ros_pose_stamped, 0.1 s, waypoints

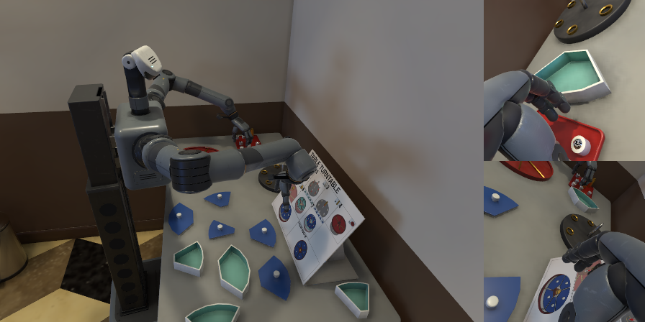R 492 -307 180, -1 -1 -100, 21 98 -1, 96, tips 17 -13 122, 29 106 123, 6 107 125, -18 107 121. L 555 386 56, 0 -2 -100, -70 72 -2, 66, tips 17 -4 124, 27 -87 125, 6 -87 125, -13 -40 67. Base. Camera 81 -1093 841, 27 82 -51, 95 -30 2
right_pose: {position: {x: 0.4924, y: -0.3070, z: 0.1797}, orientation: {x: -0.107, y: -0.994, z: 0.003, w: 0.003}}
right_gripper: {position: 0.0960}
right_thumb: {thumb_x: 0.0169, thumb_y: -0.0127, thumb_z: 0.1219}
right_index: {index_x: 0.0291, index_y: 0.1060, index_z: 0.1235}
right_middle: {middle_x: 0.0056, middle_y: 0.1070, middle_z: 0.1246}
right_ring: {ring_x: -0.0180, ring_y: 0.1068, ring_z: 0.1211}
left_pose: {position: {x: 0.5554, y: 0.3862, z: 0.0558}, orientation: {x: 0.375, y: -0.927, z: 0.011, w: 0.002}}
left_gripper: {position: 0.0662}
left_thumb: {thumb_x: 0.0170, thumb_y: -0.0045, thumb_z: 0.1240}
left_index: {index_x: 0.0272, index_y: -0.0869, index_z: 0.1248}
left_middle: {middle_x: 0.0056, middle_y: -0.0874, middle_z: 0.1246}
left_ring: {ring_x: -0.0131, ring_y: -0.0401, ring_z: 0.0672}
base: {forward: 0.0000, left: 0.0000, turn_left: 0.000}

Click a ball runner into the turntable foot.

right_pose: {position: {x: 0.4924, y: -0.3070, z: 0.1795}, orientation: {x: -0.107, y: -0.994, z: 0.003, w: 0.003}}
right_index: {index_x: 0.0291, index_y: 0.1059, index_z: 0.1235}
left_pose: {position: {x: 0.5546, y: 0.3857, z: 0.0529}, orientation: {x: 0.375, y: -0.927, z: 0.010, w: 0.001}}
left_gripper: {position: 0.0490}
left_thumb: {thumb_x: 0.0170, thumb_y: -0.0155, thumb_z: 0.1240}
left_index: {index_x: 0.0265, index_y: -0.0783, index_z: 0.1248}
left_middle: {middle_x: 0.0056, middle_y: -0.0814, middle_z: 0.1246}
left_ring: {ring_x: -0.0132, ring_y: -0.0400, ring_z: 0.0677}
base: {forward: -0.0001, left: 0.0000, turn_left: 0.000}
